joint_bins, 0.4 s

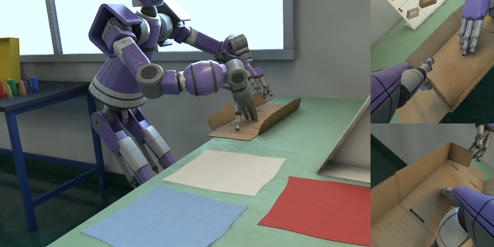R joints 79 28 -50 73 77 -82 -65, 546 -118 809, 4 -16 -99, -8 98 -16, 96, tips 15 -6 124, 24 142 99, 4 152 103, -14 134 107. L joints 72 47 -51 119 46 -83 38, 480 144 875, -13 5 -99, -94 31 14, 0, tips 55 -104 74, 17 -99 126, 4 -107 125, -14 -127 115. Torso joints 409. Base. Camera 1123 -1445 1228, -51 82 -27, 86 51 -8

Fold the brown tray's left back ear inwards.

128 128 128 128 128 128 128 255 128 128 128 128 128 128 128 128 128 128 128 128 142 137 134 113 149 134 110 0 128 128 128 129 127 128 128 128 128 128 128 128 128 128 128 128
